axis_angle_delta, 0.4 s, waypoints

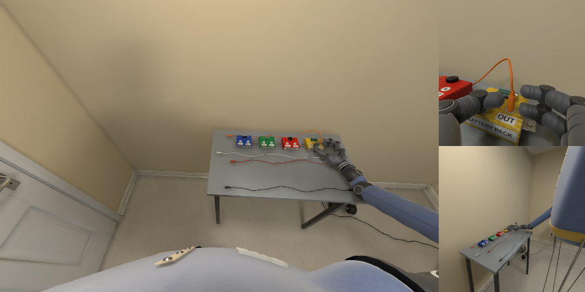R 834 -585 57, 94 31 -13, 31 -95 3, 21, tips 0 -22 159, 15 21 160, -15 21 160. Base. Camera 129 -5 900, 60 4 -80, 6 -100 -1

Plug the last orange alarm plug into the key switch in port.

position: -5.4 -0.9 4.6; rotation: -0.25 0.42 0.87 23.4; gripper: 2.1; thumb: 0.0 -0.1 0.0; index: 0.0 0.0 0.0; middle: 0.0 0.0 0.0
base: 0.0 0.0 0.0
